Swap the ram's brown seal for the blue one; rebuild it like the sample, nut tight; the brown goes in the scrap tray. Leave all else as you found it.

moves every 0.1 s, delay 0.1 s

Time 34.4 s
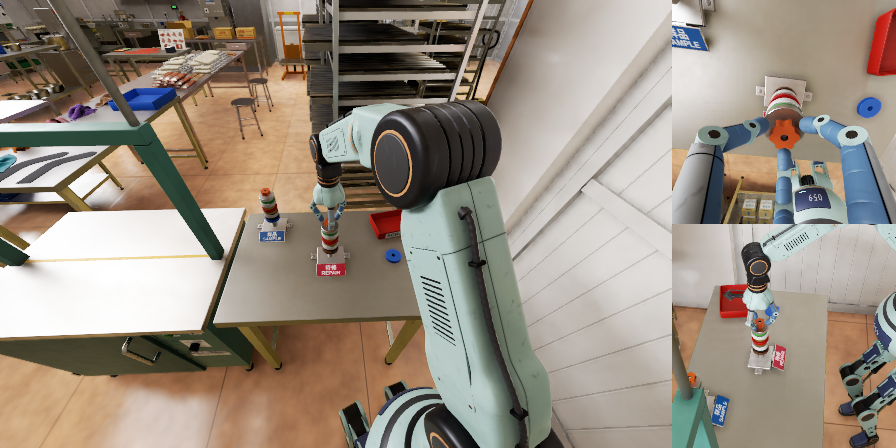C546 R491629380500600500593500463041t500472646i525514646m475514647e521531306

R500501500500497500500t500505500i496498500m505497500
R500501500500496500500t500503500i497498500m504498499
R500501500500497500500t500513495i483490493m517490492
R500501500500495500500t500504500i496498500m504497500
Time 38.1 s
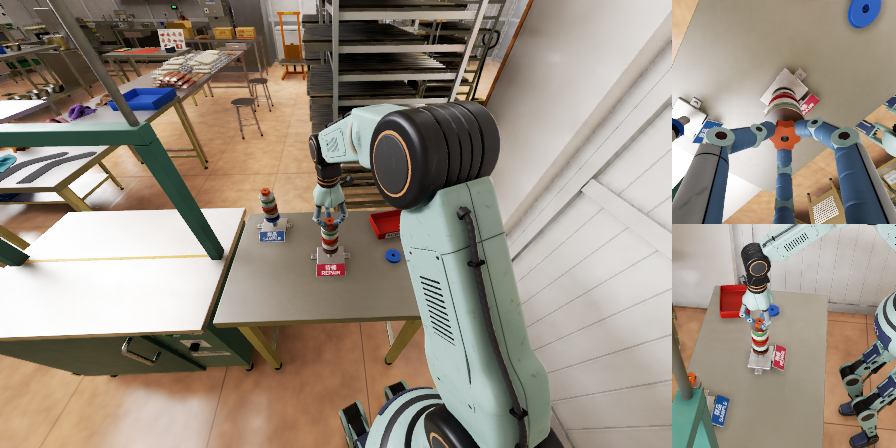C546 R491629380500600500521500402026t500480645i519511645m482511645e520532306

R500499500500501500500t500497500i502502500m497501500
R500499500500507500500
R500500500500516500500
R500500499500531500500
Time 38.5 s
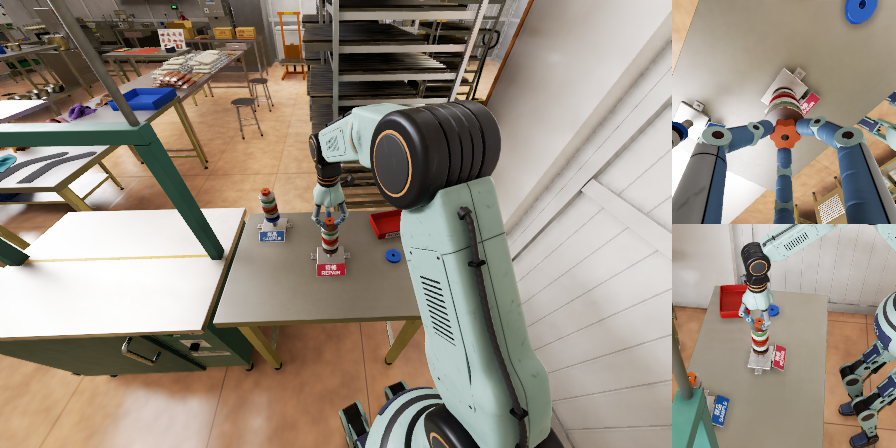C546 R491629380500600500513500401031t500477645i521512646m480512645e520532306

R500500499500544500500
R500500500500551500500
R500500500500553500500
R500500500500552499500t500500499
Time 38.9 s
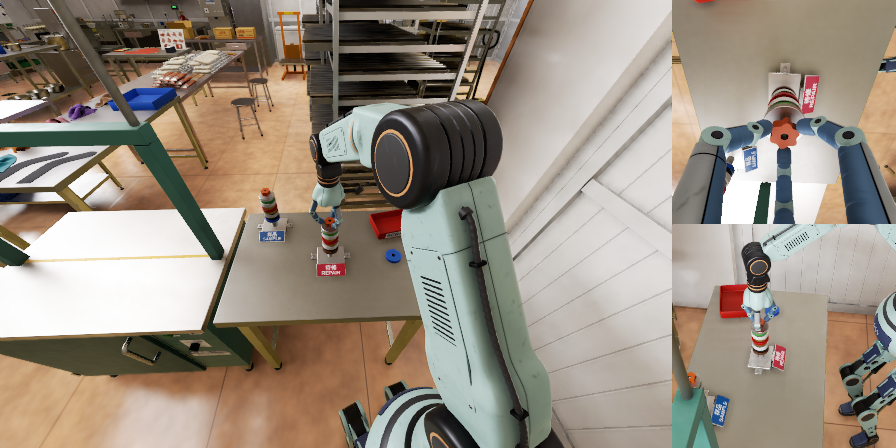C546 R491629380500600500449500414032t500477645i522512646m479512645e521531306

R500500500500552499500i500500499
R500500500500552500500
R500500500500553500500
R500500500500553500500i499500500
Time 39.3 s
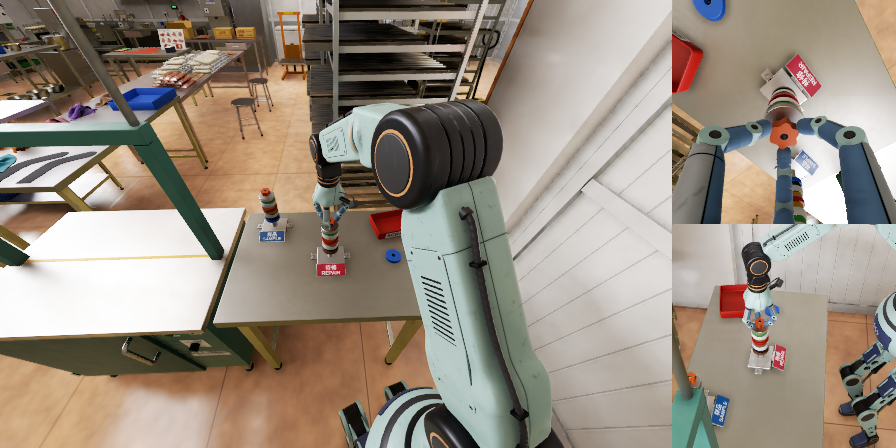C546 R491629380500600500401500484033t500476644i522512645m479512645e521531306

R500500500500552500500t500501500
R500500500500553500500t500502500
R500500500499552500500
R499500500499553500500
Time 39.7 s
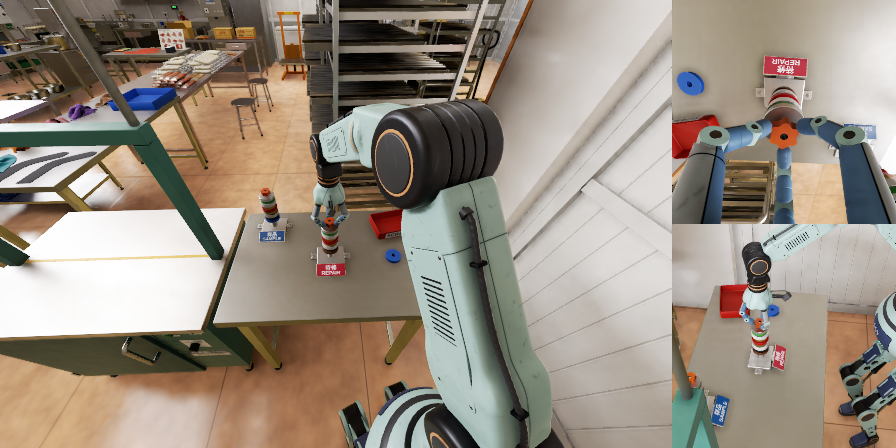C546 R491629380500600500413500550033t500476645i522512645m479512645e521531306

R499500500500553499500t500502499
R499500500500553499500
R500500500500553500500
R500500500500553500500
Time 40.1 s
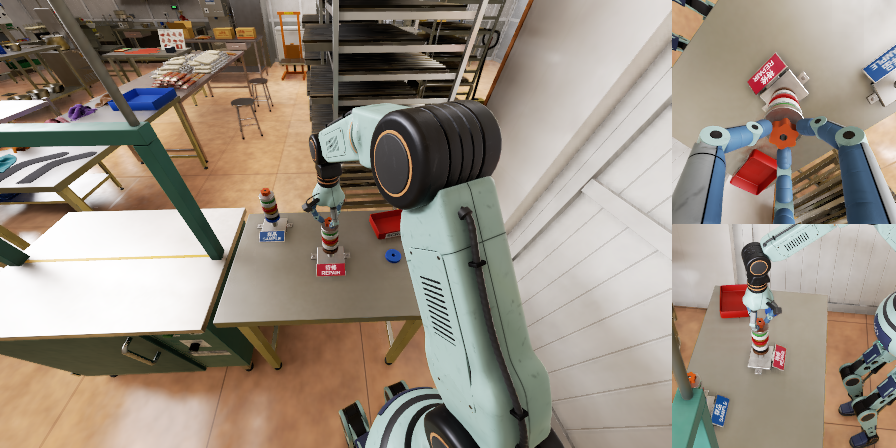C546 R491629380500600500475500597032t500476645i521512645m479512645e520531306

R500499500500552500500t500502499
R499499500500552500500
R500500500500552499500
R500500501500553499500t500502499
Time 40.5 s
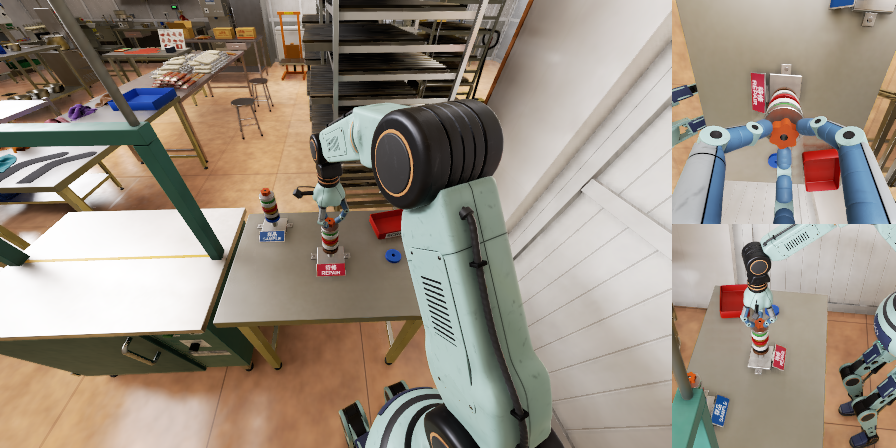C546 R491629379500600500550500586032t500477644i521512645m479512645e521531306

R500500501500553500500
R500500500500553500500m501500499
R500500500500552500500
R500500500500553499500
